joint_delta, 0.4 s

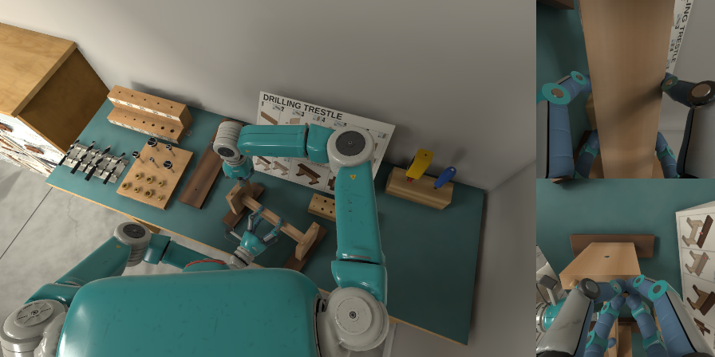R joints 88 29 -84 89 -89 79 -19, 448 -48 180, 0 0 -100, 10 -99 0, 1, tips 0 -8 122, 8 0 123, 0 7 123, -7 0 123. L joints 48 6 -107 91 -52 -74 -25, 343 -127 89, 79 -61 -2, 44 54 71, 78, tips 0 48 123, 44 0 123, 0 -43 122, -49 0 122. Torso joints 572. Base. Camera 28 -166 1025, 44 4 -90, -4 -100 -7

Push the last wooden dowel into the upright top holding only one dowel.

R500501500501502501500504t500497500i502500500m500503500r497500500 L500501501502500500499485t500456485i440495463m508558461r554496474 B500500500
